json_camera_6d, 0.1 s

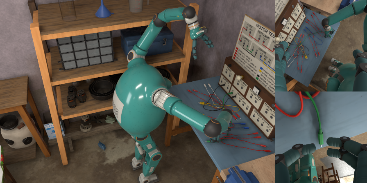R 502 321 1623, -21 76 61, -6 61 -79, 19, tips 0 -19 129, 12 18 130, -12 18 130. L 383 -237 1391, 42 85 32, -73 52 -43, 126, tips 0 75 145, 12 -74 147, -12 -74 147. Base. Camera 1350, 0 -75 -66
{"right": {"position": [0.502, 0.321, 1.623], "rotation": [0.975, 0.203, 0.089, -0.056, 0.614, -0.787], "gripper": 0.019, "thumb": [0.000, -0.019, 0.129], "index": [0.012, 0.018, 0.130], "middle": [-0.012, 0.018, 0.130]}, "left": {"position": [0.383, -0.237, 1.391], "rotation": [0.535, 0.052, -0.843, -0.733, 0.525, -0.433], "gripper": 0.126, "thumb": [0.000, 0.075, 0.145], "index": [0.012, -0.074, 0.147], "middle": [-0.012, -0.074, 0.147]}, "base": [0.000, 0.000, 0.000]}

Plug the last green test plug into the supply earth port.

{"right": {"position": [0.502, 0.329, 1.628], "rotation": [0.974, 0.209, 0.083, -0.065, 0.613, -0.787], "gripper": 0.019, "thumb": [0.000, -0.019, 0.129], "index": [0.012, 0.018, 0.130], "middle": [-0.012, 0.018, 0.130]}, "left": {"position": [0.383, -0.237, 1.391], "rotation": [0.535, 0.052, -0.843, -0.733, 0.524, -0.433], "gripper": 0.126, "thumb": [0.000, 0.075, 0.145], "index": [0.012, -0.074, 0.147], "middle": [-0.012, -0.074, 0.147]}, "base": [0.000, 0.000, 0.000]}
